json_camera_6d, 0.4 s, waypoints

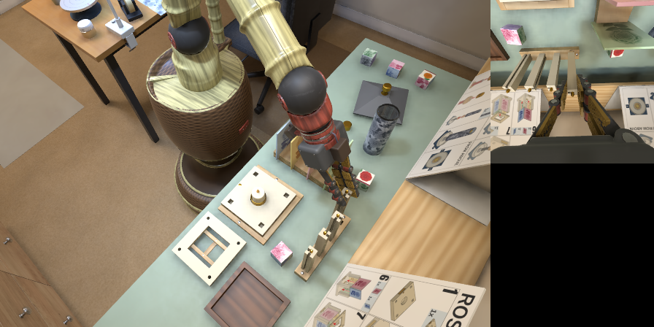R 219 66 722, 44 69 58, 64 -69 34, 19. Camera 848, -9 -51 -86
{"arm": {"position": [0.219, 0.066, 0.722], "rotation": [-0.634, -0.219, 0.742, 0.639, -0.689, 0.342], "gripper": 0.019}}

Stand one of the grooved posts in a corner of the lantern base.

{"arm": {"position": [0.143, 0.019, 0.747], "rotation": [-0.634, -0.221, 0.741, 0.639, -0.689, 0.342], "gripper": 0.010}}
